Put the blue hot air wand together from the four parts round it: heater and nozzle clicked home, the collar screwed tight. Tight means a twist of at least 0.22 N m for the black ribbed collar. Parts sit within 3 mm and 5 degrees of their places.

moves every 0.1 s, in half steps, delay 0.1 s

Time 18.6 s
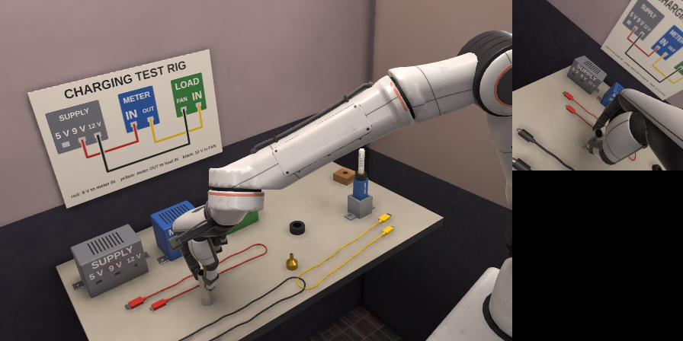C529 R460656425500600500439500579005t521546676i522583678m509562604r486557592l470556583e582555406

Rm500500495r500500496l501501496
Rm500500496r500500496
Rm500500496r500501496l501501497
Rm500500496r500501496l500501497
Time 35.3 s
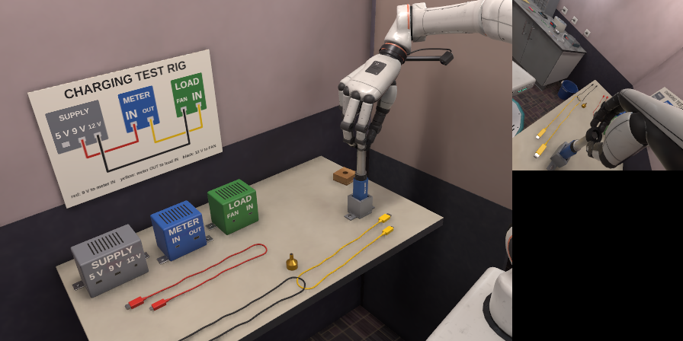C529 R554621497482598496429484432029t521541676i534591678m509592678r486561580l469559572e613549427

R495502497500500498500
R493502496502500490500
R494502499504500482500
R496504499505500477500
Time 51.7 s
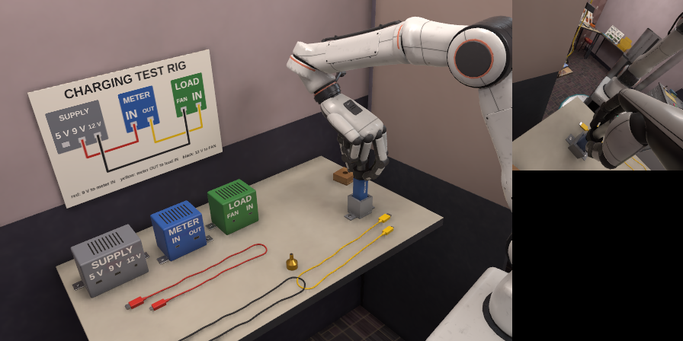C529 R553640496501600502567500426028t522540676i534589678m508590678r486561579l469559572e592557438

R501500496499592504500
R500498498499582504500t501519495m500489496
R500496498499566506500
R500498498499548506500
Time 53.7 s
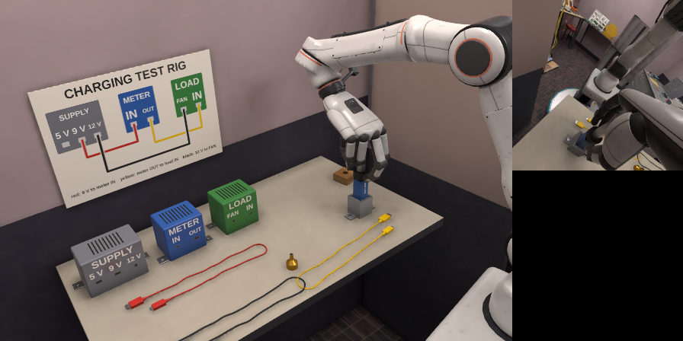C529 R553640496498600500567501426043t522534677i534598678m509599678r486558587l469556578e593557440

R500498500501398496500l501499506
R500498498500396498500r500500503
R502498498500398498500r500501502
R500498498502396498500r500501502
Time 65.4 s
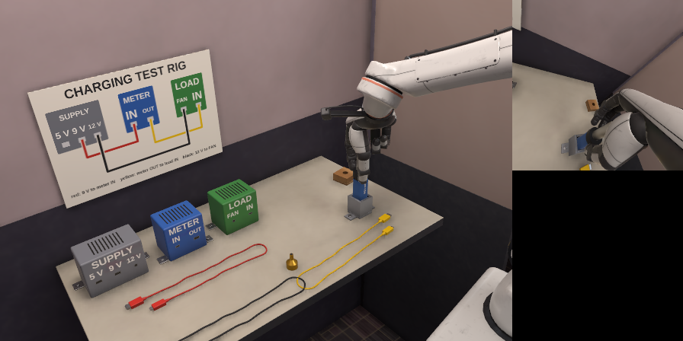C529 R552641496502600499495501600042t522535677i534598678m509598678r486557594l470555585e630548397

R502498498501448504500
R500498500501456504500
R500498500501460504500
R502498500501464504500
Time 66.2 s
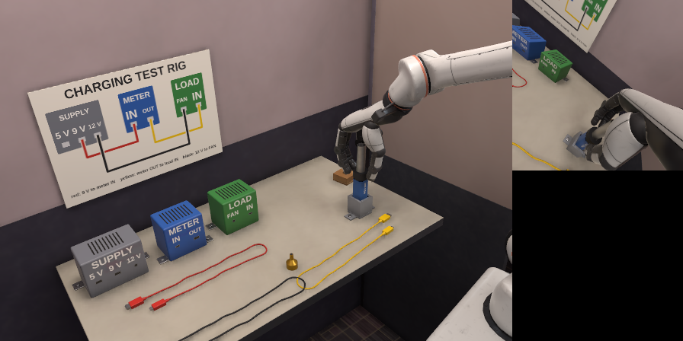C529 R552640496501600500435501576042t522535677i534598678m509598678r486557594l470555585e630549389

R502498500500464502500
R500498502500460502500
R500500500498456502500
R500500500498450502500
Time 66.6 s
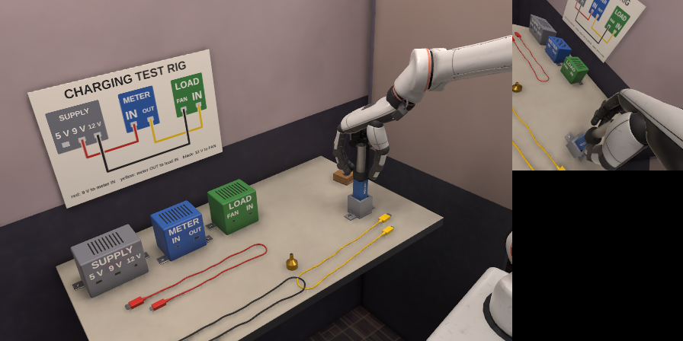C529 R552640496501600501416500554042t522535677i534598678m509598678r486557594l470555585e626548391

R502500500498446502500
R502500502498440502500
R502500500496434501500
R502500500496428499500
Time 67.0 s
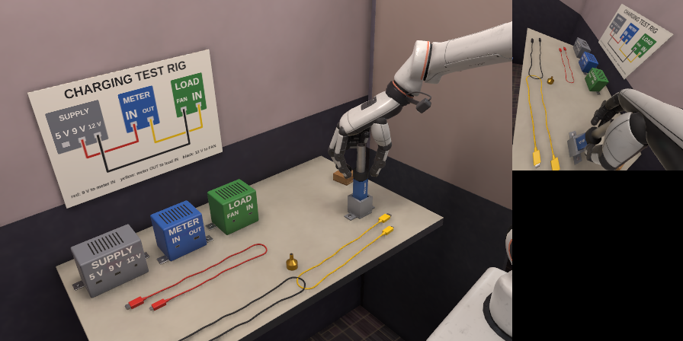C529 R553640496500600502401500512042t522535677i534598678m509598678r486557594l470555585e621547401

R502502500496422499500
R502502500496416499500
R502502500496412499500
R500500500497414497500
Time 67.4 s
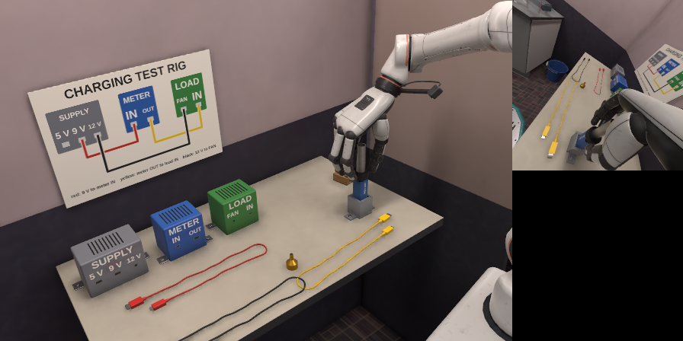C529 R553640496499600502416500446042t522535677i534598678m509598678r486557594l470555585e613548423

R500500502495430497500
R500500500495450497500
R502502500497472497500
hold
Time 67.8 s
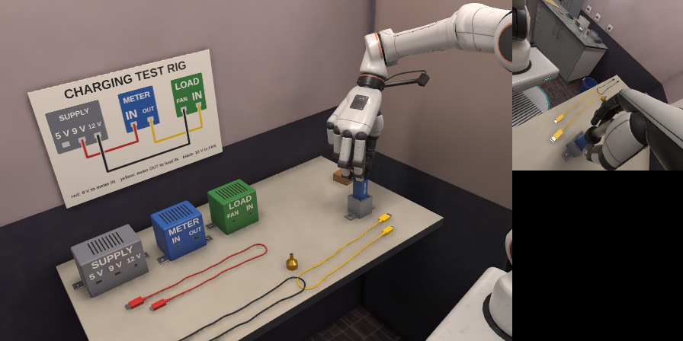C529 R552640496498600501443500418042t522535677i534598678m509598678r486557594l470555585e608551433

R502500498
hold
Rt500504500i500497500m500497500
Rt500506500i500495500m500495500
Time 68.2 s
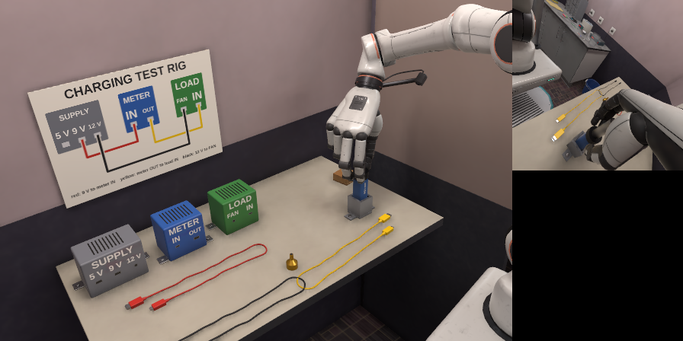C529 R553640496500600500443500418041t522535677i534597678m509597678r486557594l470555585e607552434

R500500498500502500500t500506500i500495500m500495500
R500500498500504500500t500505500i499494500m500495500
R502498498500506500500t500500499i499494500m500495500
R502498498500510500500t500504499i499498500m500499500
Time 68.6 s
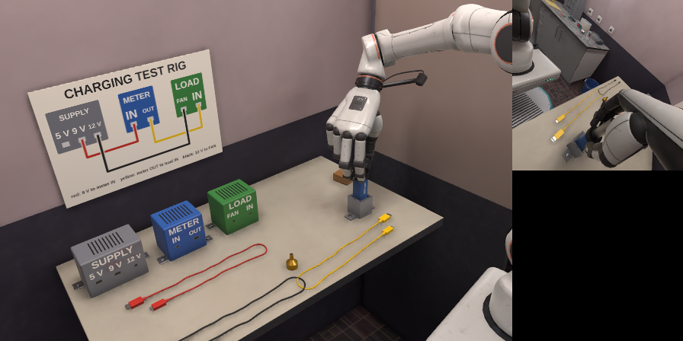C529 R553641496500600500442500419032t521539677i534592678m509592678r486557594l470555585e607552434

R500500500500518500500t501513497i499496498m500496498r500500497l500501498
R500500500500536500500t502521495i499494498m499494497r500500496l501501496
R500498498502556500500t502522494i499491497m499492496r500500496
R500498498502572500500i499490497m499491497r500500496l501501496
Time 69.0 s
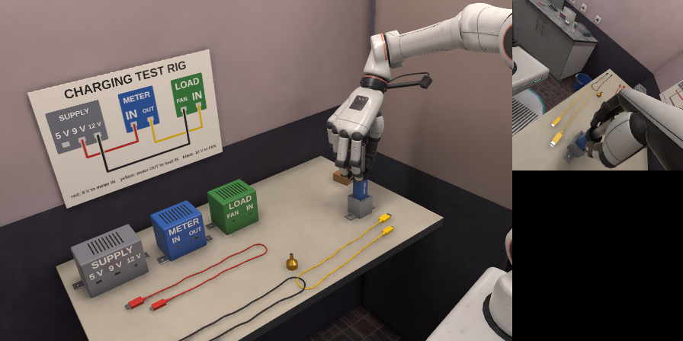C529 R553641496501600499426500433029t521541677i534592678m509591678r486557591l470556582e609550431

R500498498502584500500m500491497r500500496l501501496
R500498498503588503500r500501496
R500498498505584503500r500501496l500501497
R500498498504578501500r500501496l500501497
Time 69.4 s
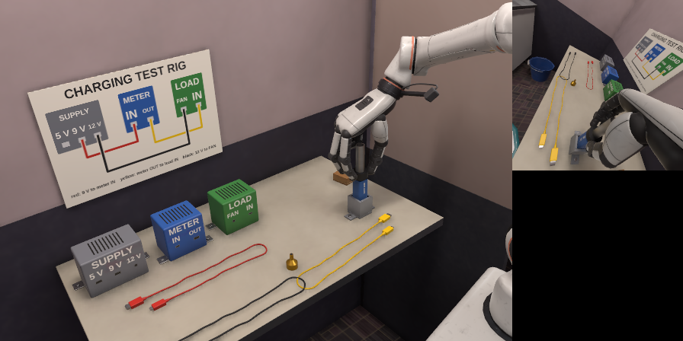C529 R553641496501600498401501489029t521541676i534591678m509591677r486558586l470557577e616547415

R500498498504572501500
R500498498504566501500r499501496l500501497
R500498498504560501500
R500498500504552501500
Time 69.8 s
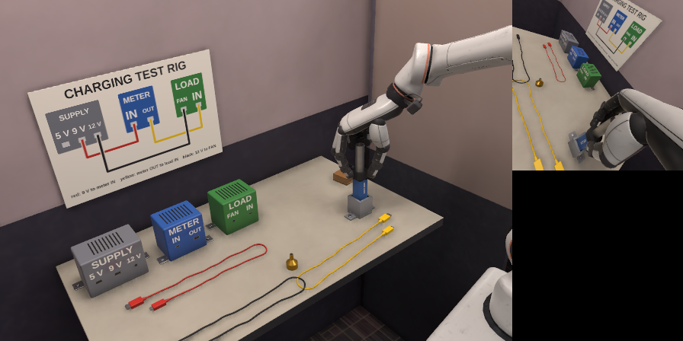C529 R553641496500600498409501541029t521541676i534591678m509591677r486558581l469559574e622547398

R500498500504546499500r500502499
R500498500504542499500
R500498500502538500500
R500498500502538500500
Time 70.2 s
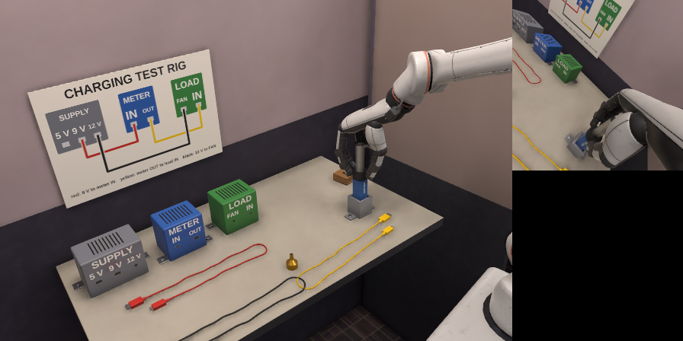C529 R553641496500600499428500569029t521541676i534591678m509591678r486560580l469559573e627549390

R500498500502536498500
R500498500502534498500
R500500502502534498500
R500498502500536498500
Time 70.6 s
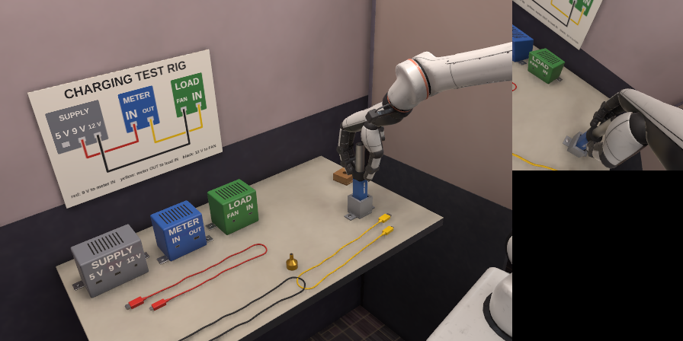C529 R553641496499600499449500586029t521541676i534591678m509591678r486560580l469559573e631550388

R500498500500540498500
R500500502500546498500
R500500502500552498500
R500498502500564498500
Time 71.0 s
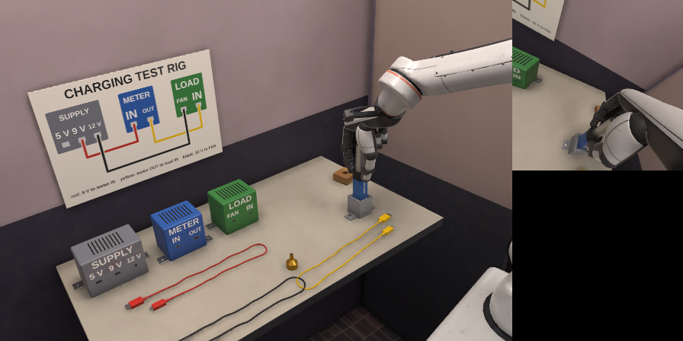C529 R553641496499600499480501598029t521541676i534591678m509591678r486560580l469559573e633549391

R500498502500574498500t504520495r499501499l500500499
R499498504500588498500
R499498504501596496500
R500500502499588496500
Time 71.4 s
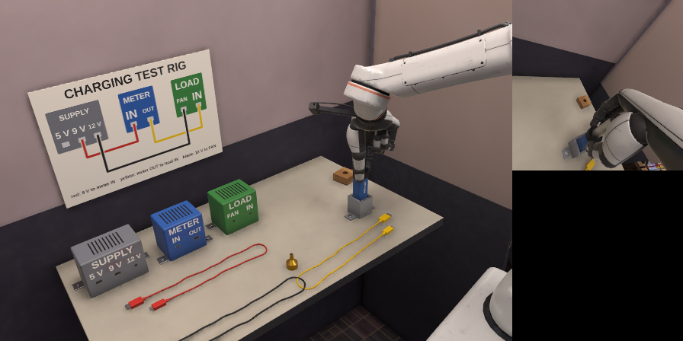C529 R553641496498600500538501592029t521541677i534591678m509591678r485561579l469559572e626547401

R500500502498574498500
R502498502498564498500
R502498500498560498500
R502500500498562498500
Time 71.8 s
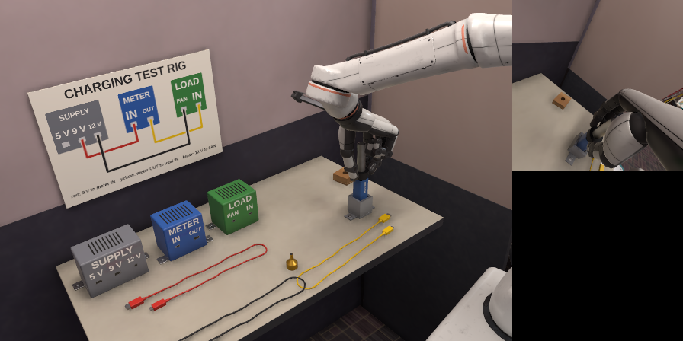C529 R553641496499600501584500554028t518541676i534589677m509592678r485561579l468559572e608548415

R502500500498560498500t508521494
R504500501498562500500
R504500501498562500500
R502498498500490500500t513521495m499489496
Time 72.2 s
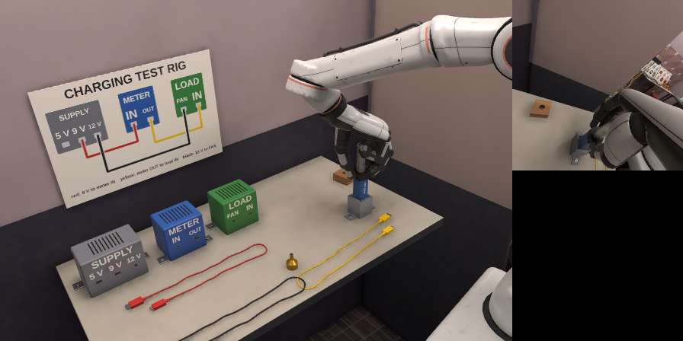C529 R552641496500600501598500518028t514541676i534588677m509593678r485561579l468559572e600550421

Rt515521495
hold
Rt505521494i498493498
hold
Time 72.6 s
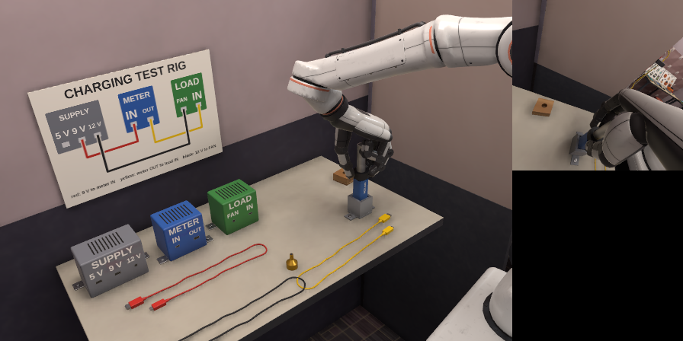C529 R552641496500600501596500528028t523541677i534589677m508592678r485561579l468559572e601549420

R502498500500502500500
R502500500500512500500
R502500500500524500500
R502498498500530500500
R502498498500530500500
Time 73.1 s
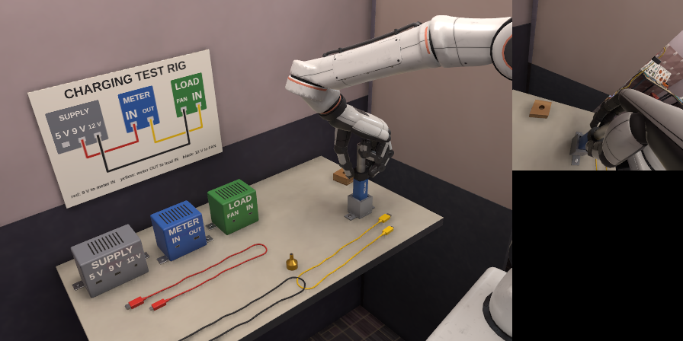C529 R552641496500600502599500517028t522542677i534588677m509593678r485561579l468559572e599550423

R502500498498518502500
hold
Ri498495499m499487495
R503498495500502500500
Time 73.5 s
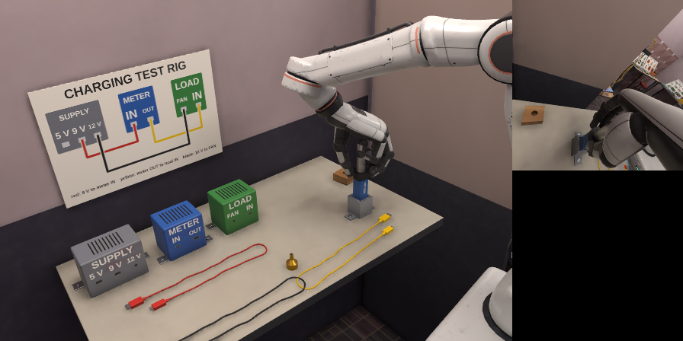C529 R552641497500600501600500507027t520542676i534587677m509593678r485561579l468559572e597551425

hold
hold
R502498498500500500500
hold
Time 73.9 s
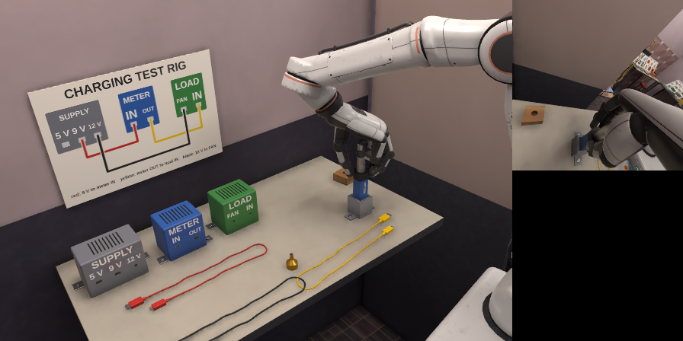C529 R552641497500600501600500508028t520542676i533588677m508593678r485561579l468559572e597551424

hold
hold
R502498498500500500500
hold
hold
